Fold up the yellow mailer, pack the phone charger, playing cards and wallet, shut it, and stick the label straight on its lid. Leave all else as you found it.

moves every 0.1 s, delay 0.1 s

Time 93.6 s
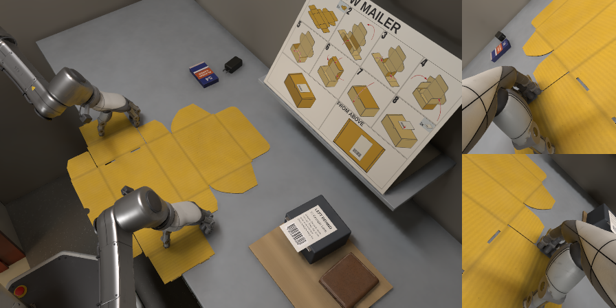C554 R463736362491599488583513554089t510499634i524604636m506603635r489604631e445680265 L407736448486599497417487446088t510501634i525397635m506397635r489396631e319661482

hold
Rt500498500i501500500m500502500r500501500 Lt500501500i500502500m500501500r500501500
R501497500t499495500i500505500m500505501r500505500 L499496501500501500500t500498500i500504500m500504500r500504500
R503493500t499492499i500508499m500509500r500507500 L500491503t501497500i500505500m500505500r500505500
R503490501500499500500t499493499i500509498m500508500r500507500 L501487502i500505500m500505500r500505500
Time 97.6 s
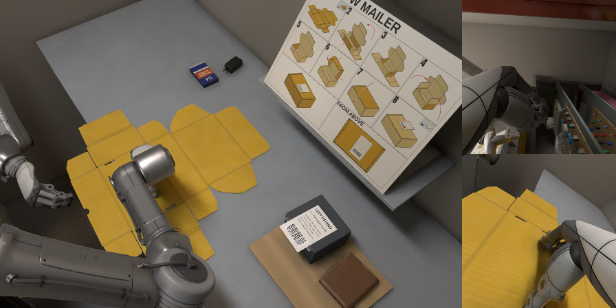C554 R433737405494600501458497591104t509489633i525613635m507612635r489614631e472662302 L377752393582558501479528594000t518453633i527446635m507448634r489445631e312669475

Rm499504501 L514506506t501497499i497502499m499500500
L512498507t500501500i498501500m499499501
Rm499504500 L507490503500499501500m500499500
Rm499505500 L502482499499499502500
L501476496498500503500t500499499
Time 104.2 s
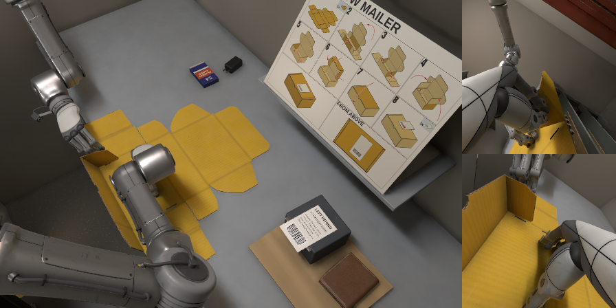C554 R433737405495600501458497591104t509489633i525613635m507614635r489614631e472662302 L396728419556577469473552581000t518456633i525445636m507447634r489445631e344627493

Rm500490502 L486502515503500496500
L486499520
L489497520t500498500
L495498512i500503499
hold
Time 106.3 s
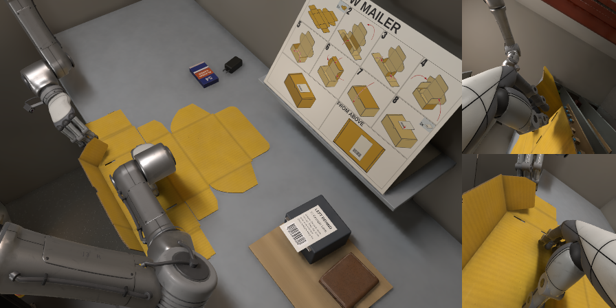C554 R433737405495600501458497591104t509489633i525614634m506615634r489615630e472662302 L390726430558579480466546582042t514478637i529421639m508418638r488416634e332620495

R497494497 L499486513509483508500t494546479i497455478m498458479r501454474
R499482498 L504488512507484508500i497482487m498483487r500483486
R500480499500501500500t500501500 L509490512504484508500t500504495i498492493m499493493r500496497
R499488500500503500500 L515490514502483508500t500501498m500496496
R496496501500507500500 L518491516500483508500t500501499m500498498
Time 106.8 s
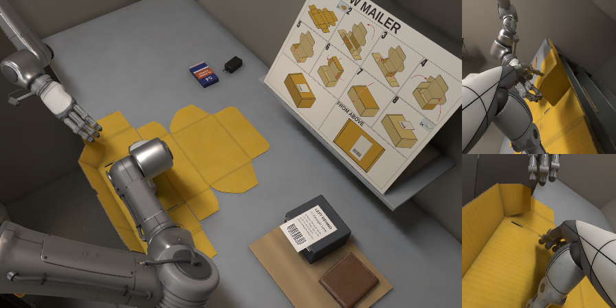C554 R433731405495600499459498591104t508487631i525615634m506615634r489616630e473660302 L391721439547588507436528572104t506539615i525360614m507358613r489356608e315617496

R492499502500513500500 L520492517498484509500
R489500504500519500500 L521492518496486510500
R487500505500523500500 L521493518496488511500
R486500506500526499500 L519495520494490513500
R485500506500528499500 L517495524490492516500
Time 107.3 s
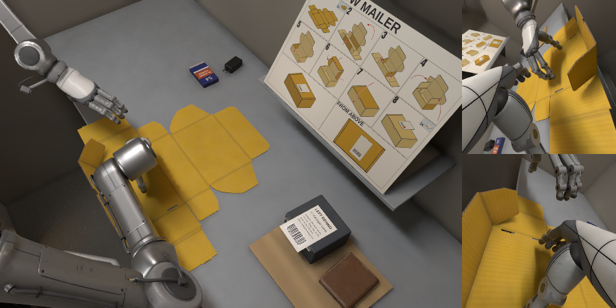C554 R428731407494600500489499599104t509488631i525615634m506615634r489616630e460677298 L401717449525596510416516551104t506539615i525358612m507357612r489357608e319613496

R484500506500527499500 L516495527486493518500
R484500506499526499500e461531511 L514496528483494520500
R486500505499522499500 L513497526480494520500
R489500504500518499500 L512497522478494519500
R492502501500512500500 L511499515478493516500
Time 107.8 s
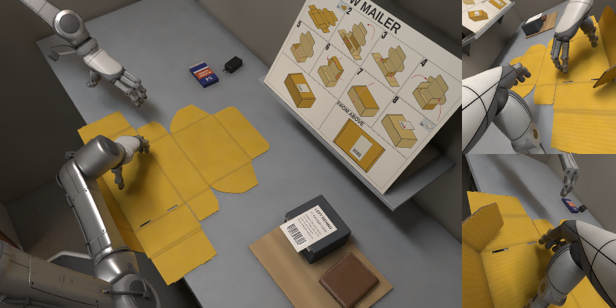C554 R420731411495600502534500594104t509488631i525615634m506615634r489616630e440693302 L407716463490597480408498539104t506539615i525358612m507357612r488357608e323618496

R495503499 L508502509478492514500
R496507498500501499500 L506505507476492513500
R497512498 L505509506474491512500
R498513498 L504513506473491511500
R498511498 L503516505472491511500
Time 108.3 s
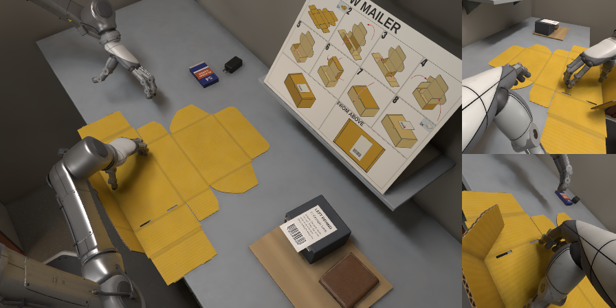C554 R418735411495600502541500591104t509488631i525615634m506615634r489616630e435695302 L410718467474573437404490528104t506539615i525358612m507357612r488357608e332633493

R499507498 L503518504473490510500
L502519503475491509500
L501517502477492507500
L501515501480493506500
L500513500485495505500
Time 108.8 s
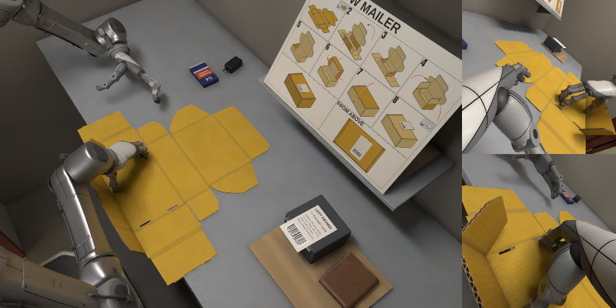C554 R418737410496600503541499591104t509488631i525615634m506615634r489616630e435696301 L412725469479531407403486518104t506539615i525358612m507357612r488357608e344658481

L499509498490497503500
L499504497494498502500
hold
hold
Rm500500501
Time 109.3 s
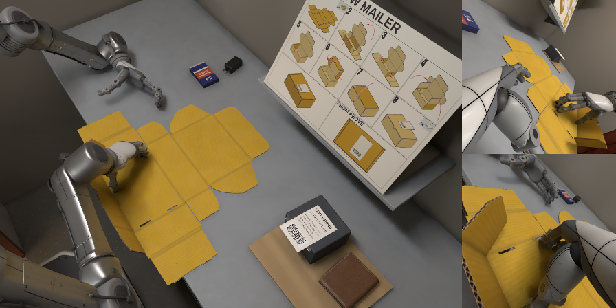C554 R418737410496600503541499591104t509488631i525615634m506615634r489616630e435696301 L412728469483517403402485515104t506539615i525358612m507357612r488357608e348666474

hold
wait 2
Rm500501501 L499498497
hold
hold
R500502498499500500500
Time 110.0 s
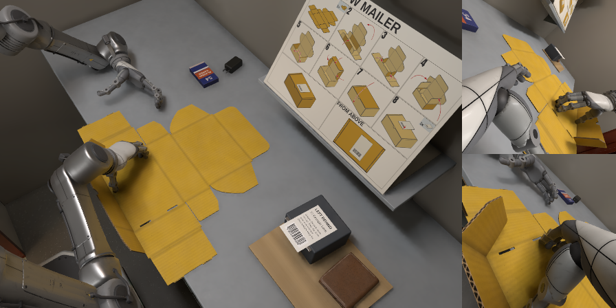C554 R418737410496600503541499591104t509488631i525615634m506615634r489616630e434696301 L412728468482517403402484515104t506539615i525358612m507357612r488357608e348666474

R499502498502500497500
R498501498504500493500
R497500497506500490500
R496500496507501489500t500500501e491504492
R496499496508500489500m500499499
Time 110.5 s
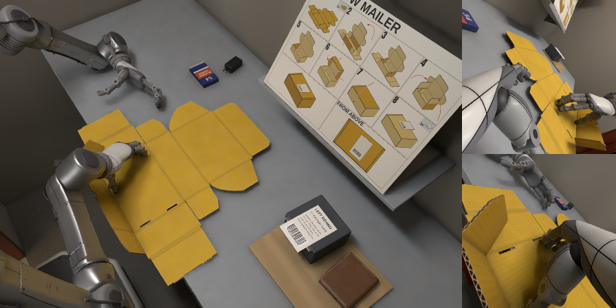C554 R417737410510599511541486590104t508487632i525615634m506616635r489616630e431698298 L412728468482517403402484515104t506539615i525358612m507357612r488357608e348666474

R497499496508500489500
R497500496508500489500 L501498496
R496500497507500489500 L502498493
R497500497505500492500 L508498484
L516499474
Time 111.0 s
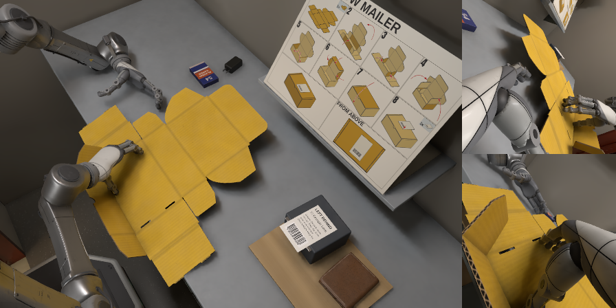C554 R416736410527594522537468588104t508488632i525615634m506615634r489616630e425700294 L414727465482517403402484515104t506539615i525358612m507357612r488357608e347664475

Rt500500499 L522499464
L524499460
R501501499500500501500 L522499462
R502501500498500504500 L519499467
R503501501495500508500 L511499478
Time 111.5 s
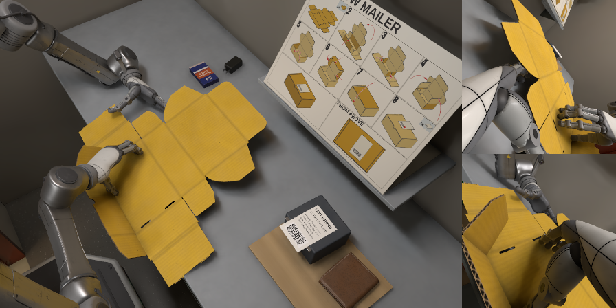C554 R417736410525594521537470588104t508487631i525615634m506615634r489616630e426700294 L425728447482517403402484516104t506539615i525358612m507357612r488357608e348663476

R504502501493500512500e514495509 L504499488
R504503501492500513500 L498499494
R504504501492500513500 L494499496
R503506501492499512500i500499500m500501500 L492498495i501501501
R503507501492499512500t500505501i500497501m500500501 L490498495
